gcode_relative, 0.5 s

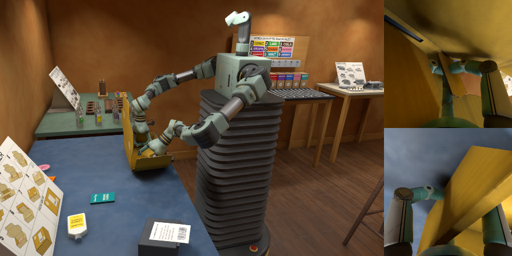R 519 -136 16, 0 0 -100, -4 100 0, 6, tips 0 -15 132, 7 6 127, -6 6 127. L 547 105 26, 69 5 -72, -8 100 -1, 0, tips 0 10 132, 5 -5 132, -5 -5 132. Base. Camera 692 1284 660, -29 -89 -35, -95 30 5

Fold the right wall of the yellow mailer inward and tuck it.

T1 G91 G1 X-0.1 Y-1.7 Z-3.1 A0.0 B0.0 C0.0 S0.0
T1 M100 (thumb) 0.0 -0.9 3.0
T1 M100 (index) 2.1 1.8 3.7
T1 M100 (middle) -1.3 2.3 3.9
T2 G91 G1 X0.0 Y0.0 Z0.0 A0.0 B0.0 C0.0 S14.6
